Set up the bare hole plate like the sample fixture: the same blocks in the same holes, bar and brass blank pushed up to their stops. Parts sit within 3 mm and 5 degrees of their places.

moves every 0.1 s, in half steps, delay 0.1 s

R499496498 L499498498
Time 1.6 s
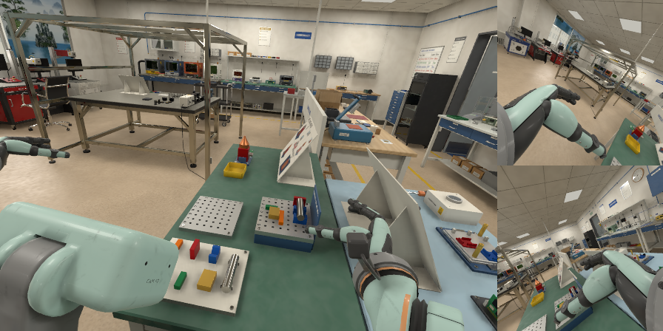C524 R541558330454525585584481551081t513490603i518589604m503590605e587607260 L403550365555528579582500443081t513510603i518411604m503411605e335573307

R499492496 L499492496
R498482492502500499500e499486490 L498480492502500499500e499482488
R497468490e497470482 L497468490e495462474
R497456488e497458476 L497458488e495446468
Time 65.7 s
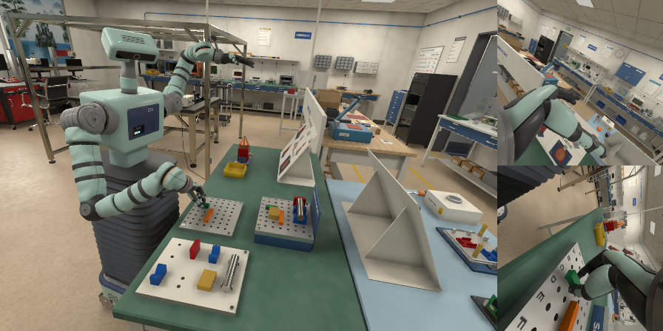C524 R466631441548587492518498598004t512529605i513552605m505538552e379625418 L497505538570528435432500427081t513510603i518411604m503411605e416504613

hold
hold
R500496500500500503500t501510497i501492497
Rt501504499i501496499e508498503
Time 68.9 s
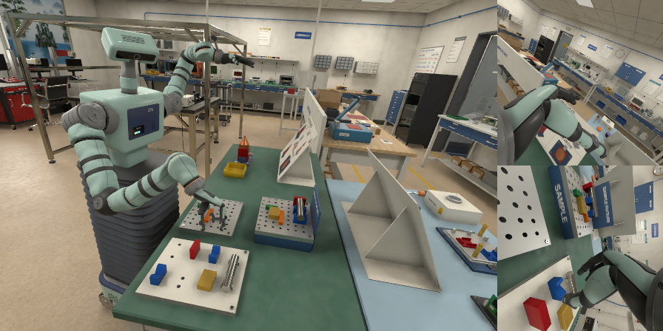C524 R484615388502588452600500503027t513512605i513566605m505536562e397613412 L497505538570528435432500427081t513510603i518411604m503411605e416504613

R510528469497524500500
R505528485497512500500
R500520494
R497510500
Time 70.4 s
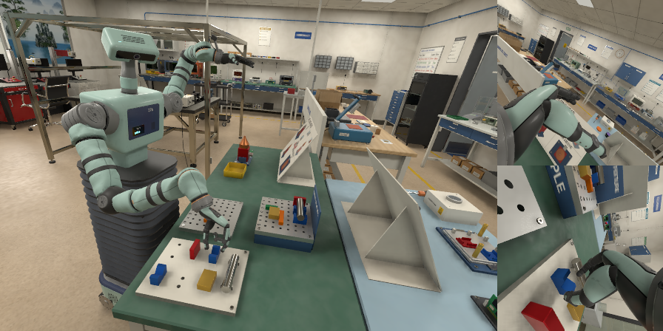C524 R486626380492587451599500484020t513516605i513561605m505536562e399613413 L497505538570528435432500427081t513510603i518411604m503411605e416504613

R497520500t500505500i500496500
R499512501t500505500i500496500
R499506501t500505499i500496500
Rt500505499i500496500
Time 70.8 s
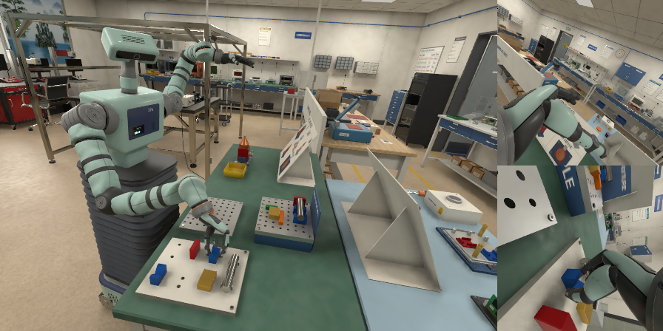C524 R486631380492587451599500484012t513522605i513557605m505536562e397614413 L497505538570528435432500427081t513510603i518411604m503411605e416504613

Rt499500500i500498500
Rt500503499i500497499
Rt501507498i501493498m500500498
Rt501511497i501490497m500500497
R497498500
Rm500500497
R497492500
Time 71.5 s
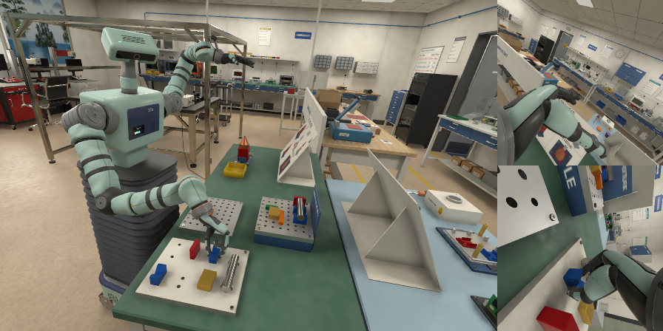C524 R486632380492587451599500484008t513525604i513554605m505536560e397614413 L497505538570528435432500427081t513510603i518411604m503411605e416504613

R497484500m500500497
R500474500
R499468501500498500500
R497462506500486500500m500500497
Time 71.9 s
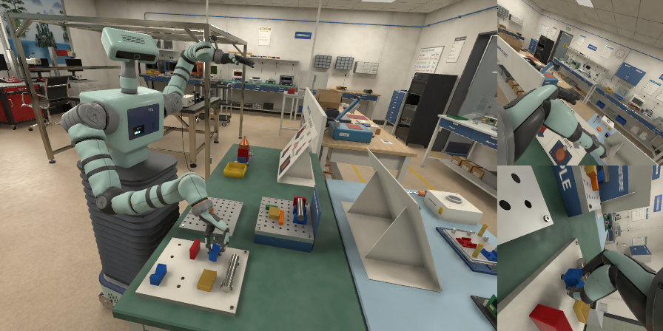C524 R486628380492587451599500484008t513525604i513554605m506537556e398614413 L497505538570528435432500427081t513510603i518411604m503411605e416504613

R497458511500472500500
R496464520500466500500
R496474528500464500500
R499484534500464500500m500501499
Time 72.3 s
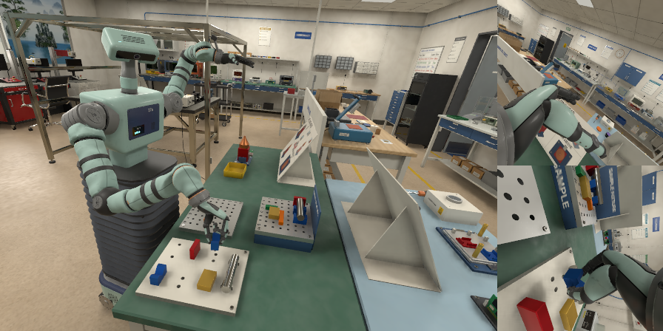C524 R486621384503587450600500505008t513524604i513554605m506537554e397612410 L497505538570528435432500427081t513510603i518411604m503411605e416504613

R499492540501464499500
R499496540500464500500
R499498540500462500500
R499498540501462499500
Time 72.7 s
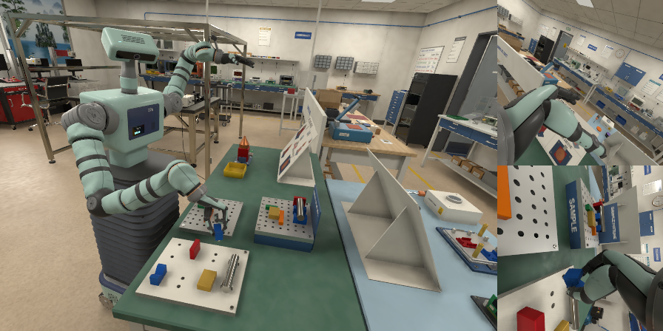C524 R487620392516586452595500532009t513525604i513554605m506538553e394613408 L497505538570528435432500427081t513510603i518411604m503411605e416504613

R499498540503464500500
R497498538501464501500
R497498538500464500500
R499498540500464500500e503500500
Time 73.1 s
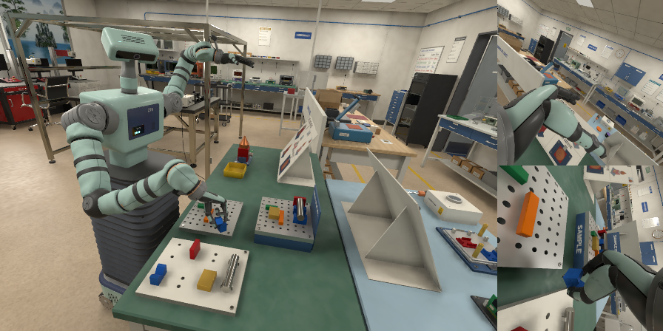C524 R487620401528587459582500557009t513525604i513554605m506538553e392612406 L497505538570528435432500427081t513510603i518411604m503411605e416504613

R499496540500462500500e506498500
R499496540501462499500e507494499
R499498537503464500500e507492499
R499498537501464501500e511492500
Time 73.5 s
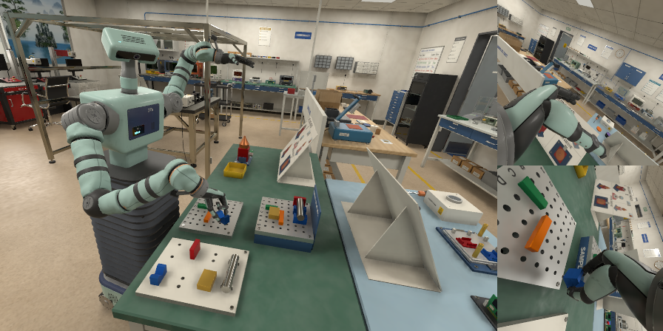C524 R488620410539587469563500578009t513525604i513554605m506538553e392612406 L497505538570528435432500427081t513510603i518411604m503411605e416504613

R500496538500464500500
R500496538500464500500
R499498537500464500500
R499502537500464500500
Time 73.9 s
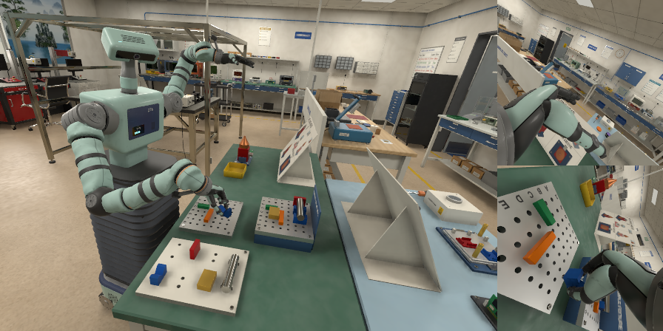C524 R489620419546587480539500592009t513525604i513554605m506538553e395610406 L497505538570528435432500427081t513510603i518411604m503411605e416504613

R499508534501464499500
R499516523501474501500
R498522513501486501500
R497518506500494500500
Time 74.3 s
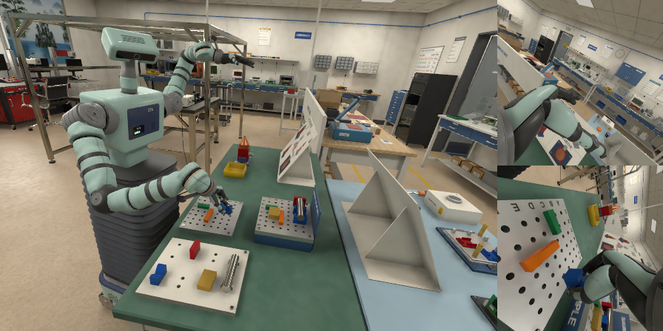C524 R489623425549587491517500598009t513525604i513554605m506538553e398608407 L497505538570528435432500427081t513510603i518411604m503411605e416504613

R497512500
R497506500
R497502500
hold
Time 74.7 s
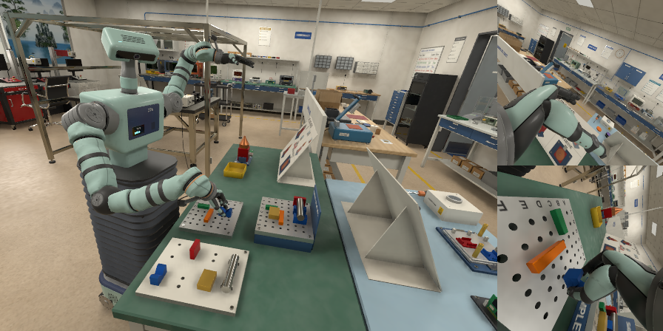C524 R489627425549587492516500599009t513525604i513554605m506538553e398610408 L497505538570528435432500427081t513510603i518411604m503411605e416504613

hold
hold
R500500500
R500504500500498500500
R500506500
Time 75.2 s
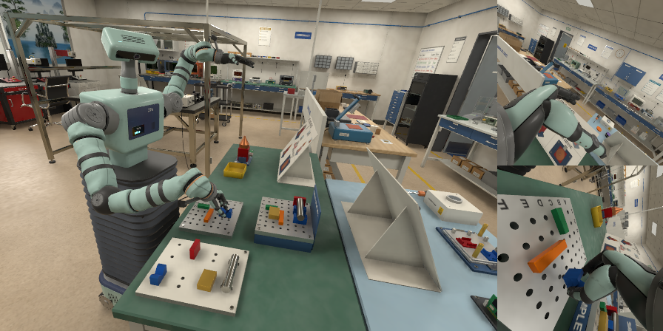C524 R489627425549587492516500599009t513525604i513554605m506538553e398610408 L497505538570528435432500427081t513510603i518411604m503411605e416504613

R499508501500498500500
R497508500
R497508500
R497510500
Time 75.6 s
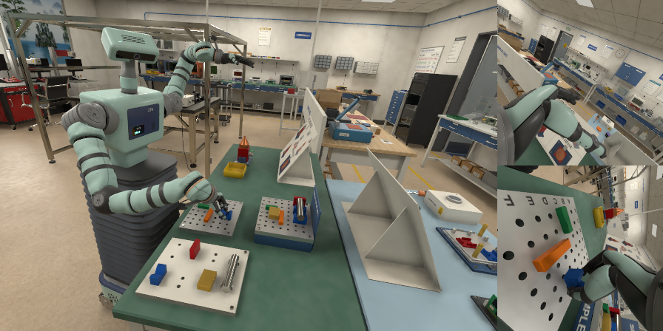C524 R489630425549587493514500599009t513525604i513554605m506538553e398610409 L497505538570528435432500427081t513510603i518411604m503411605e416504613

R499508501
R499506501
hold
hold
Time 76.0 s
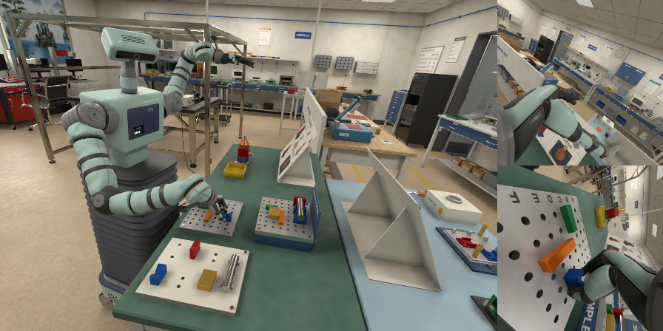C524 R489632425549587493514500599009t513524604i513554605m506538553e397611409 L497505538570528435432500427081t513510603i518411604m503411605e416504613

hold
R500498500500500503500t501508498i502492498
Rt500503499i500497499
R499498501500500503500t500499500i500501500
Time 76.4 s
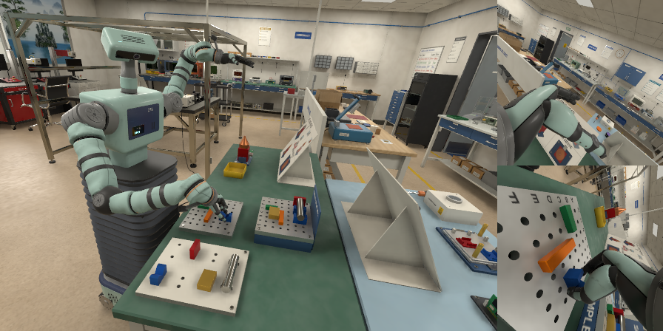C524 R489632425548588493514500599009t513524604i513554605m506538553e398611409 L497505538570528435432500427081t513510603i518411604m503411605e416504613

R499496501501500504500t500499500
R500496500501500504500t500499500i500502500
R499492499500500503500t500498500i500503500
R497482500t500495500i500505500m500500501
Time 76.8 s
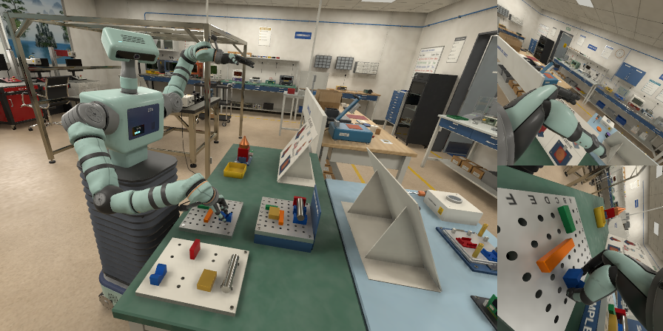C524 R489632425545589493514500599012t512522604i513556605m506538553e399610409 L497505538570528435432500427081t513510603i518411604m503411605e416504613

R499472501t500491500i500509500m500499505e507494499
R497458500500506500500m500499506e507492496
R494446497500514500500m500499506
R489444485500524500500m500500505
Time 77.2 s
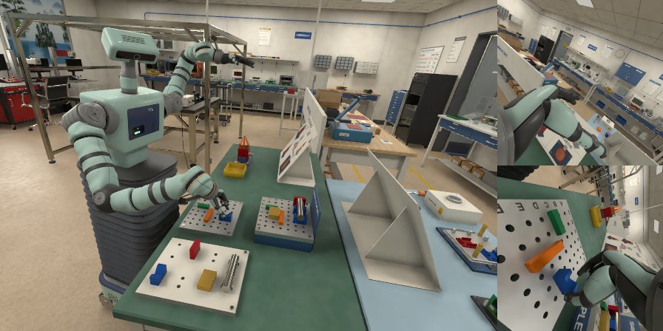C524 R489625425545589492518500598024t512514604i513565605m506536558e400608408 L497505538570528435432500427081t513510603i518411604m503411605e416504613

R483450472500532500500
R476464459501534499500
R471478451501536499500
R468490448500536500500
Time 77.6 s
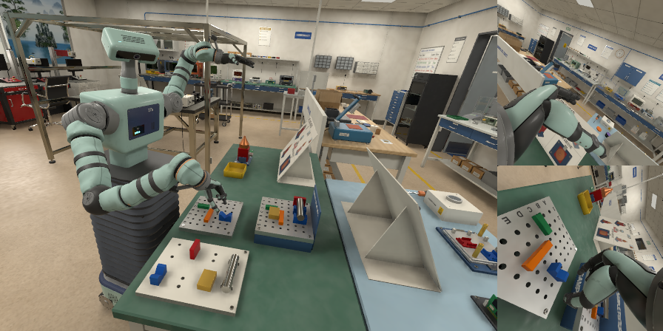C524 R485616418542589481541500591025t512513604i513566605m506536562e395606403 L497505538570528435432500427081t513510603i518411604m503411605e416504613

R469496446500536500500e462510489
R469498446500536500500e465512492
R468498448500534500500e464508490
R468498448500534500500e466506490
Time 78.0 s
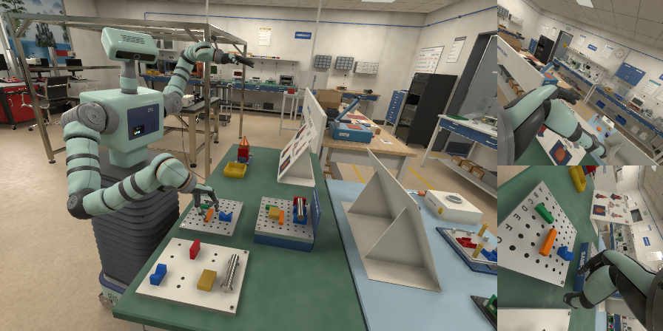C524 R478615405535589471565499576025t512513604i513566605m506537562e386608399 L497506538570528435432500427081t513510603i518411604m503411605e416504613

R469496446499536501500e468504492
R469496446499536501500e472504493
R469498446499536499500
R469498446499536499500
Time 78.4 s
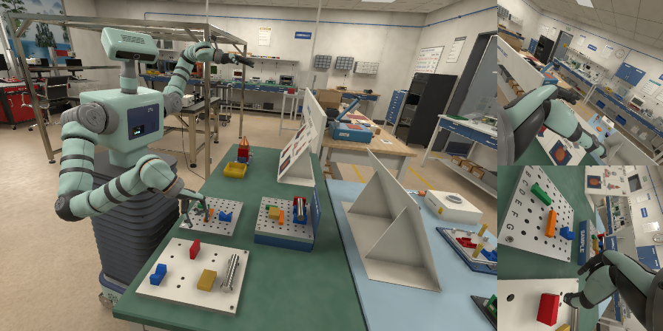C524 R471615393526589462583500556025t512513604i513566605m506537562e379609397 L497505538570528435432500427081t513510603i518411604m503411605e416504613

R469496446499536501500
R469498446499536501500
R469496446499536499500
R471496448500534500500e487504501
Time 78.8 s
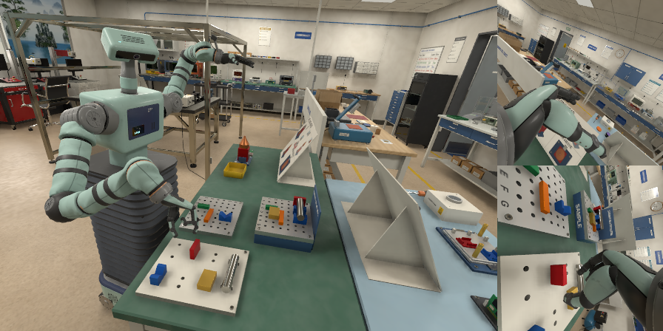C524 R464615381515589456595500531025t512513604i513566605m506537562e373609396 L497505538570528435432500427081t513510603i518411604m503411605e416504613

R469496446499536501500
R469500446499536501500
R471502448499536501500
R474512451497534500500
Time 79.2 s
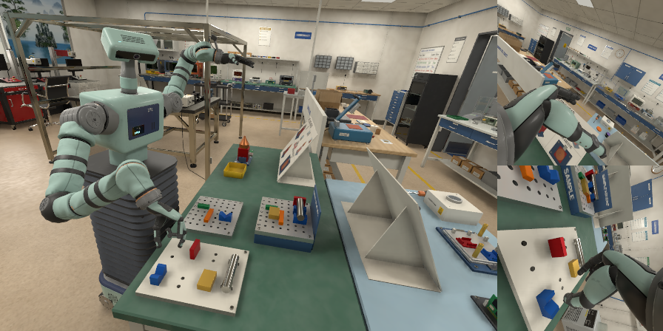C524 R457615368502589454600500504025t512513604i513566605m506537562e370610396 L497505538570528435432500427081t513510603i518411604m503411605e416504613

R478522458499532499500
R484526474500522500500
R490526490499510501500
R494518497
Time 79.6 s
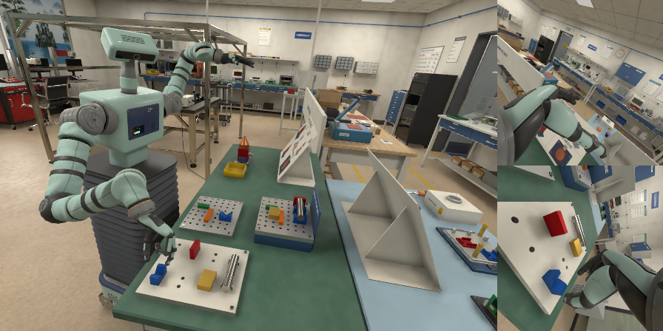C524 R452621361493589454599500485025t512513604i513566605m506537562e368611397 L497505538570528435432500427081t513510603i518411604m503411605e416504613

R499508501
R499502501
R499500501500502500500
hold
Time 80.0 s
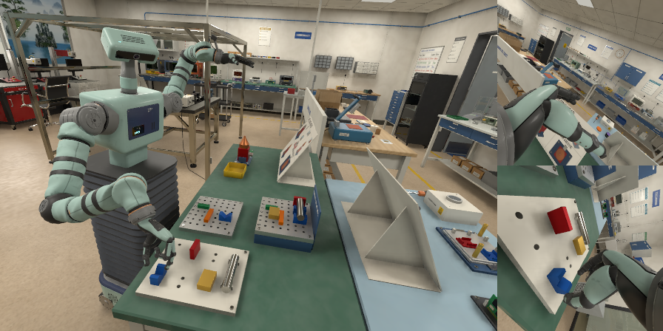C524 R452623360492588454599500484025t512513604i513566605m506536562e367612398 L497505538570528435432500427081t513510603i518411604m503411605e416504613

R499496501
hold
hold
hold
R500496503
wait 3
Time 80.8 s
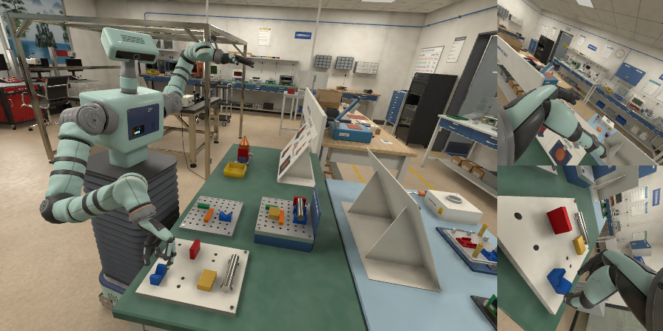C524 R452623361492588454599500483025t512513604i513566605m506537562e367612398 L497505538570528435432500427081t513510603i518411604m503411605e416504613

R499504501t500505500i500495500
R499514501
R500522503t500505500
R500524503t500504500i500496500
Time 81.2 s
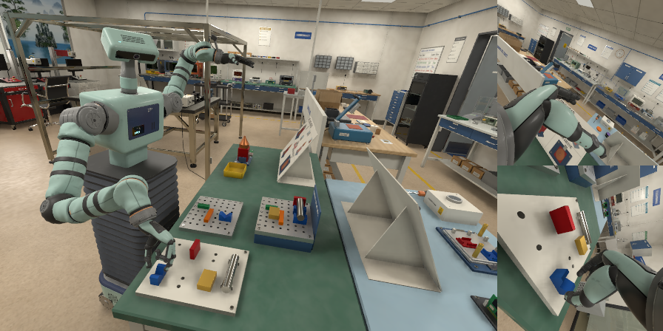C524 R452626361492589454599500483020t512517604i513562605m506536562e367613398 L497505538570528435432500427081t513510603i518411604m503411605e416504613

R499522501t500504500i500496500
R499518501
R499512501t500504500i500496500
R499508501t500504500
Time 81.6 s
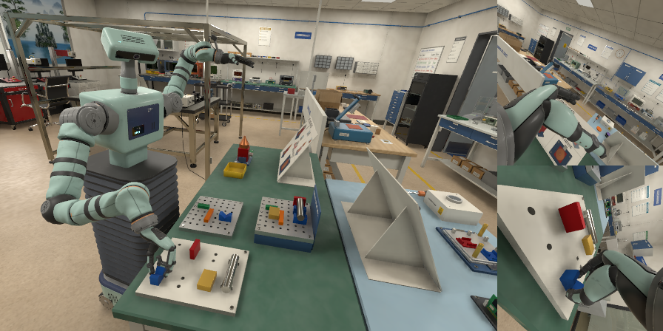C524 R453631361492588454599500483014t513521604i513558605m506536562e366614400 L497505538570528435432500427081t513510603i518411604m503411605e416504613

Rt500504500i500496500
Rt500501500i500496500
Ri500499500
Rt501505499i501496499m500500499
Rt501510498i501492498m500500497
Rt501511497i501491497
Rt501511497i501490497m500500497
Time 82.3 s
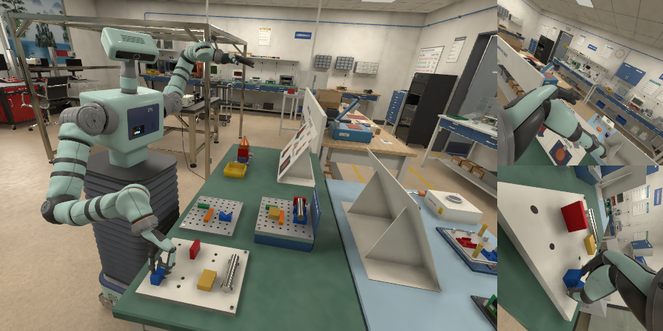C524 R453632361492588454599500483009t513524604i513554605m506537560e366615400 L497505538570528435432500427081t513510603i518411604m503411605e416504613

R497492500t501511497m500500497
R497484500
R499474501m500500497
R500464503500496500500
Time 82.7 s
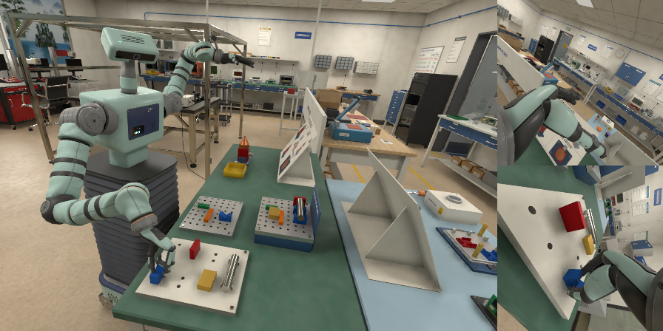C524 R453630361492588454599500483008t513524604i513554605m506537557e366614400 L497505538570528435432500427081t513510603i518411604m503411605e416504613

R501450507500486500500
R502440514500476500500m500500498
R512446533500468500500e506484486
R522458553500464500500
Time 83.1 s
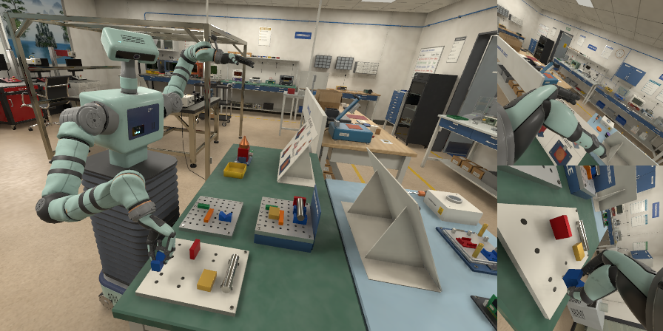C524 R454620363498588453600500497008t513524604i513554605m506537554e366611396 L497505538570528435432500427081t513510603i518411604m503411605e416504613

R529476566500462500500m500501499
R531490572500462500500
R530496573501462499500
R530496573501462499500
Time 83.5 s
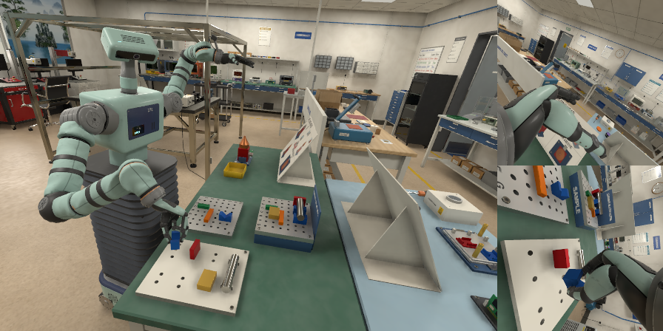C524 R461616378511588454597500525009t513524604i513554605m506538553e369609395 L497505538570528435432500427081t513510603i518411604m503411605e416504613

R531498572500462500500e528504510
R533498573500462500500e532506511
R533498573501462499500e534502510
R531496572501462499500e534500510
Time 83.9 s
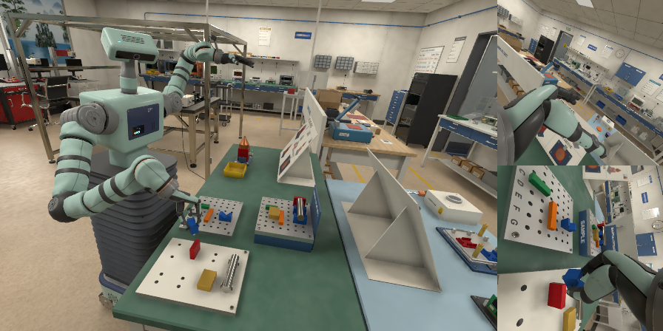C524 R469616393524588459586500551009t513524604i513554605m506538553e374610397 L497505538570528435432500427081t513510603i518411604m503411605e416504613

R531496572503462500500e538498511
R531496572501462501500e541496511
R531496572500462500500e542496516
R531498572501462499500
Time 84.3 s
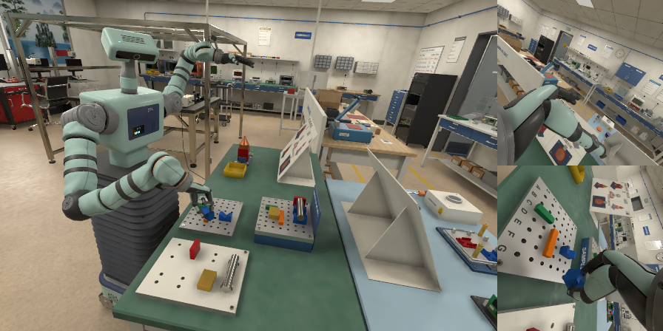C524 R477616409534588468568501574009t513524604i513554605m506538553e383609399 L497505538570528435432500427081t513510603i518411604m503411605e416504613

R531498572501462499500
R531496569500462500500
R531496569500462500500
R530502568501464499500e550496530
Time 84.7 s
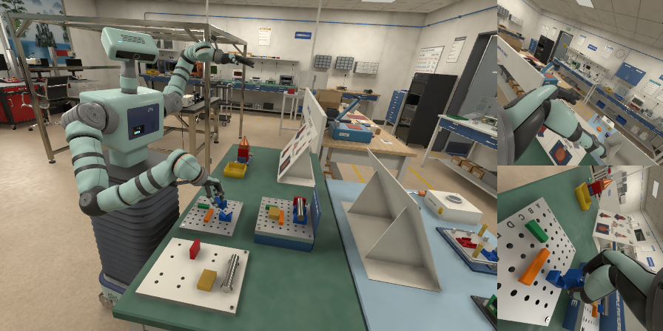C524 R485616425542588479543501590009t513524604i513554605m506538553e393608402 L497505538570528435432500427081t513510603i518411604m503411605e416504613

R525518559501464499500e540504534
R518532546500468500500e529506531
R510534526500480500500
R503530509501490499500
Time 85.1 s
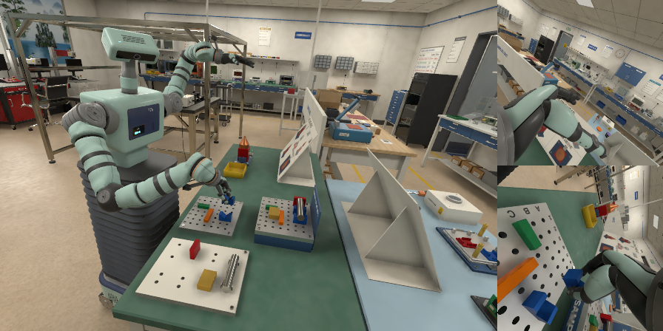C524 R491622437545589491520501598009t513524604i513554605m506538553e401608409 L497506538570528435432500427081t513510603i518411604m503411605e416504613

R499522501
R497512500500498500500
R497506500
R497502500
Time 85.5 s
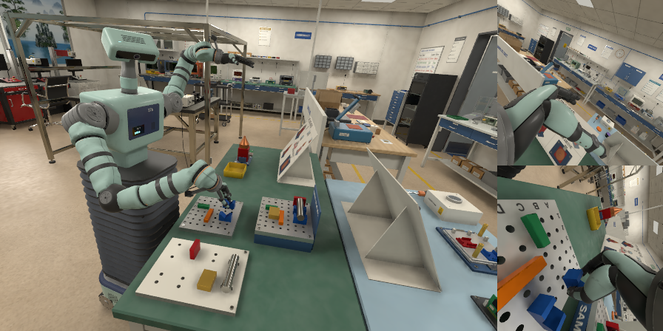C524 R491626438546589493516500599009t513524604i513554605m506538553e401609411 L497505538570528435432500427081t513510603i518411604m503411605e416504613

R497500500
hold
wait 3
R497498500
R499502499
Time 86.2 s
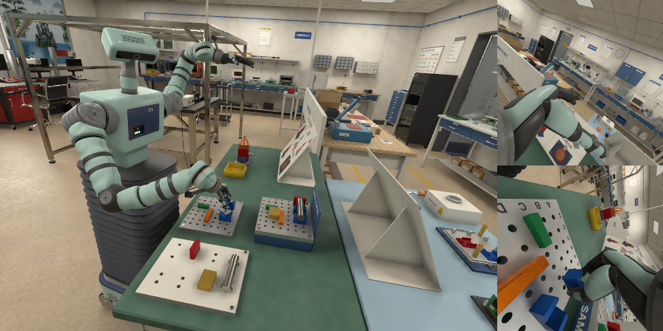C524 R491627438546589492516500599009t513524604i513554605m506538553e401610411 L497505538570528435432500427081t513510603i518411604m503411605e416504613

R500506500499498499500
R499508501
R497508500
R497508500
